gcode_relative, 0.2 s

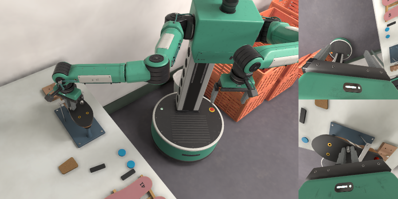R 451 -739 177, 0 0 -100, -43 -90 0, 16. L 570 -97 386, 0 0 -100, 0 -100 0, 110. Base. Camera 1189 -475 1125, -64 8 -77, 3 100 7

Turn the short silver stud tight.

T1 G91 G1 X0.0 Y-0.1 Z0.0 A0.4 B-0.2 C-19.9 S6.5
